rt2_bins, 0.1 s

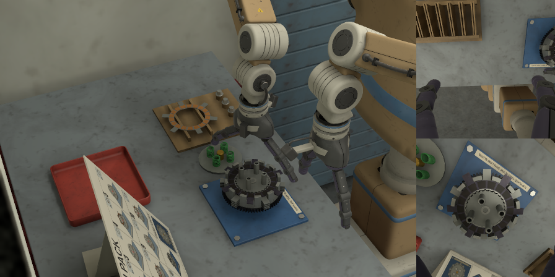R 365 -77 124, -1 0 -100, -50 87 0, 126, tips 0 -101 127, 0 102 129. L 347 171 249, 0 0 -100, 0 -100 0, 126, tips 0 75 146, 0 -74 147. Base. Camera 862 920 1128, -28 -71 -64, -92 39 -3

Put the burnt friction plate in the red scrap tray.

0 128 127 119 128 128 128 0 128 133 132 128 124 131 128 128 128 128 128 128 0 128 128 128 128 128 128 128 128 128
